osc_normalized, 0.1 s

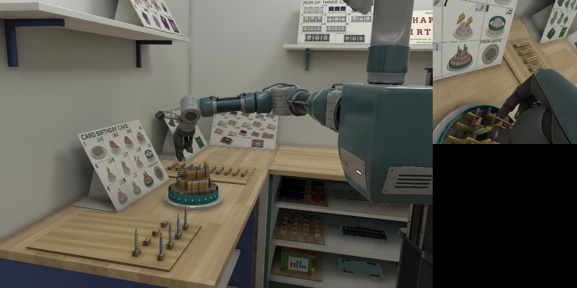R 517 -610 172, 1 -2 -100, 28 -96 3, 4, tips 15 33 125, 16 60 125, 6 44 74, -10 41 66, -22 39 59. Base. Camera 395 751 504, -1 -98 -20, -100 1 2

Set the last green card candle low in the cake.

[0.002, 0.015, 0.007, -0.006, -0.001, 0.007, 0.89, 0.000, -0.011, -0.001, -0.003, 0.016, 0.000, 0.000, 0.000, 0.000, 0.000, 0.000, 0.000, 0.000, 0.000, 0.000, 0.000, 0.000, 0.000]
